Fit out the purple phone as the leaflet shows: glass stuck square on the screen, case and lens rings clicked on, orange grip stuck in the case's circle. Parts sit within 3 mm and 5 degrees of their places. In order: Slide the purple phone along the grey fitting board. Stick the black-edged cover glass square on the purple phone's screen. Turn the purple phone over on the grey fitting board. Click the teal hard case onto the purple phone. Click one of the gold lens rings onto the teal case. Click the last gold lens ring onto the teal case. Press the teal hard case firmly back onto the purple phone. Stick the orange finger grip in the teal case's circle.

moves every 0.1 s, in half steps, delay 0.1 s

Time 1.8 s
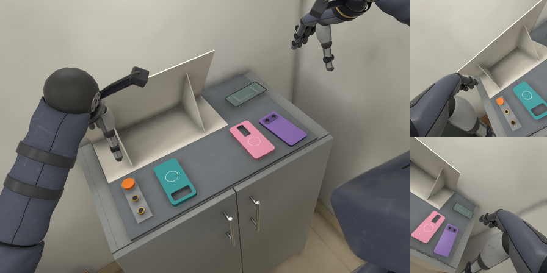C546 R552607412500600500455500589096t515488623i521606624m504606625r487607622l472604602e632600378 L437612362500600500545500411096t515512623i521394624m504394625r487393622l472396602e419606278

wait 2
Li501500500r500511501l500502501
Li502500500m501500500r500542494l502524507
Li502500500m502500500r502563467l506554496
Lr503550448l507561468
Ll505538455
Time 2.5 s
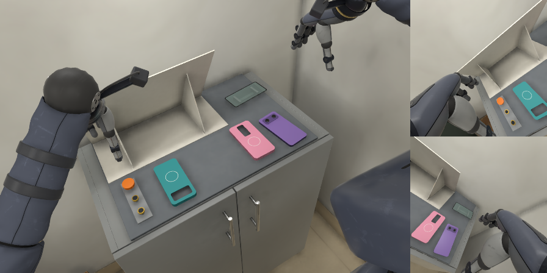C546 R552607412500600500455500589096t515488623i521606624m504606625r487607622l472604602e632600378 L437612362500600500545500411096t515512623i523395624m505394625r488438613l474424609e419606278

Ll501511465
Ll500500486
Lr500499495l501500495
Ll501499497
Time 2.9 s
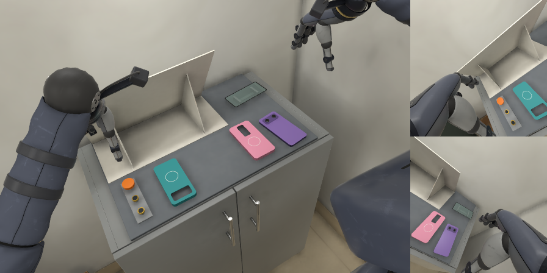C546 R552607412500600500455500589096t515488623i521606624m504606625r487607622l472604602e632600378 L437612362500600500545500411096t515512623i523394624m506394625r490460570l478462563e419606278

Ri501500500r500489501l500498501 Lr500500498l501500499
Ri502500500m501500500r500458494l502476507 Lr500500499l500499499
Ri502500500m502500500r502437467l506446496
Rm502500500r503450448l507439468
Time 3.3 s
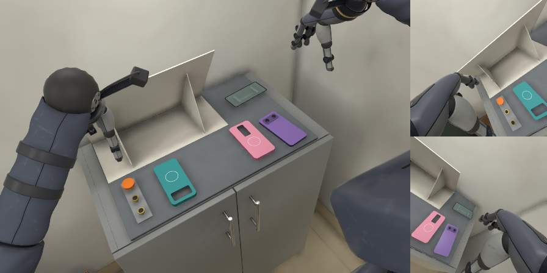C546 R552607412500600500455500589096t515488623i522605624m504606625r487589622l472597606e632600378 L437612362500600500545500411096t515512623i523394624m506394625r490460567l479462561e419606278

Rl505462455
Rl501489465
Rl500500486
Rr500501495l501500495
